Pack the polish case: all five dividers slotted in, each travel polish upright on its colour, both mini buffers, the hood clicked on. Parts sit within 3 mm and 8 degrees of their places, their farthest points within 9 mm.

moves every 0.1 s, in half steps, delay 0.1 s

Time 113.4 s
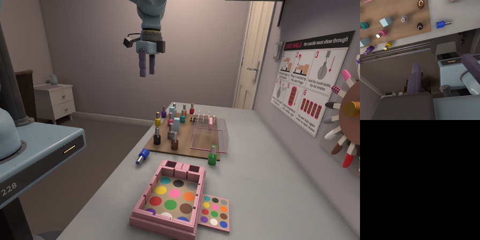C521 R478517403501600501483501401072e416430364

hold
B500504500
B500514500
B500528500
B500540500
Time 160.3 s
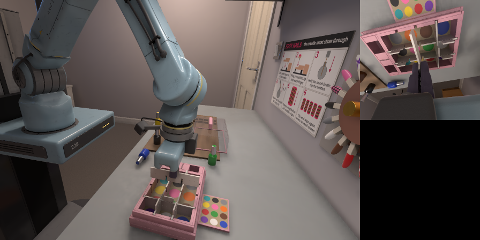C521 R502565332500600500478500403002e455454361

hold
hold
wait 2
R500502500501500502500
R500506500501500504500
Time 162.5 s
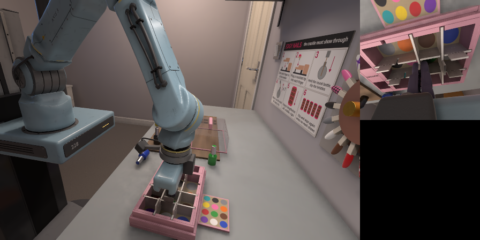C521 R502577331501600500477500403002e460461358

R500500500500500500510
R500500500500500500506
hold
hold
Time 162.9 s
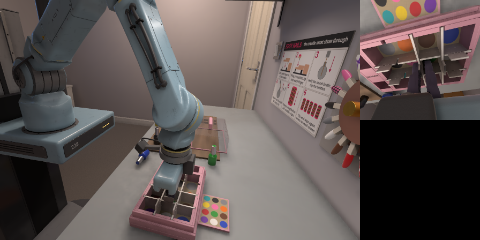C521 R502577332501600500477500403012e460461358

hold
hold
R501486504
R502470508
R502450514500498500500
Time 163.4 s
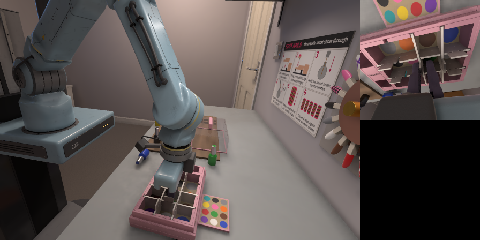C521 R502575332501600500477500403012e460460358

R503438526500496500500
R507442554500488500500
R512460580500482500500
R515480593500478500500
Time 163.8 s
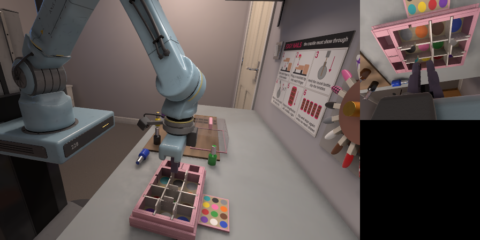C521 R504563341501600500483500401012e455452364

R514492594500474500500
R514500594500470500500
R512500590500468500500
R511500586500468500500
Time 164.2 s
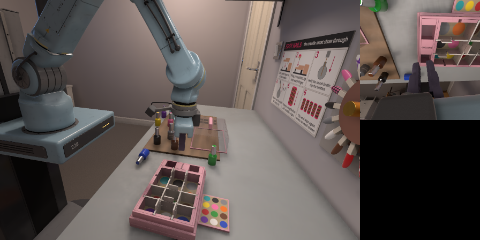C521 R507561362501600500503500400012e455449375

R513500584500466500500
R512502582501466502500
R510502580501466502500
R511500578500466500500
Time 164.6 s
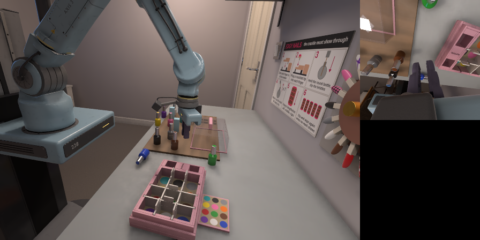C521 R509561380500600500528500404012e457448383

R511500576500466500500
R511500576500464500500
R511500576500464500500
R511500576502466499500
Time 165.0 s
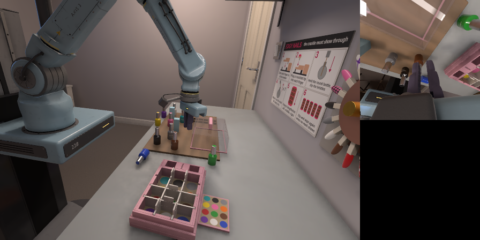C521 R512561397500600500553500415012e458449391

R513500575502466499500
R513500575500466500500
R511502578500466500500
R511502578500466500500
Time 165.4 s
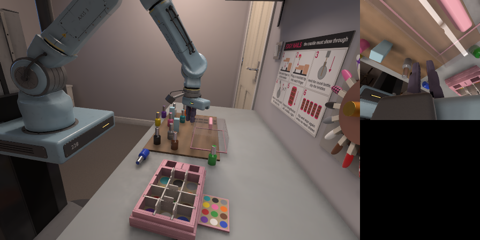C521 R514561414500600500573500432012e460451397

R511500578500466500500
R510500582500466500500
R511500584500468500500
R512500590500468500500
